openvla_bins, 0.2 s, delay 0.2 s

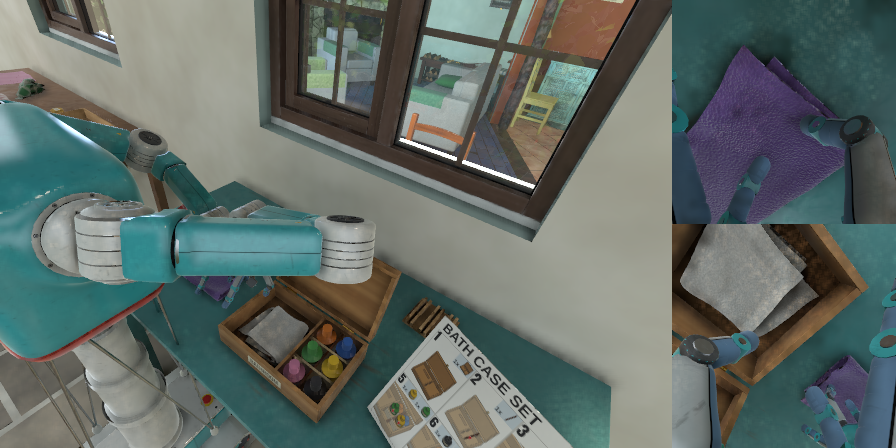R -206 156 845, -10 78 61, -80 -43 42, 58, tips 0 -35 123, 95 0 110, 0 36 123, -95 0 110. L -347 158 1015, -12 77 63, 82 43 -37, 39, tips 0 26 123, 96 0 109, 0 -26 123, -92 0 112. Base. Camera 811, 10 -78 -61

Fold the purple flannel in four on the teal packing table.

128 128 128 128 128 128 117 128 128 128 128 128 128 128 128 128 128 128 128 128 130 129 128 128 128 80 128 128 128 128 128 128 128 128 128 128 128 128 128 128 128
